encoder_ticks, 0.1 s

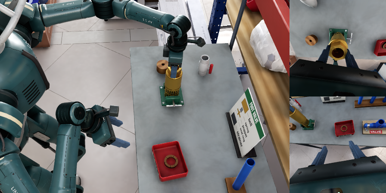R joints 60 55 -45 143 -120 98 58, 399 -175 202, 60 15 -79, 25 -97 1, 70. L joints 93 14 -85 53 -91 97 28, 599 119 161, 0 1 -100, -18 -98 -1, 46. Torso joints 405. Camera 432 -702 1071, 4 61 -79, 100 -6 1
2730,2669,1534,3677,681,3158,2706,70,3107,2212,1076,2651,1011,3147,2371,46,405

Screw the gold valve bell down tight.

2729,2671,1535,3675,681,3155,2704,70,3109,2198,1073,2631,1012,3149,2066,35,405
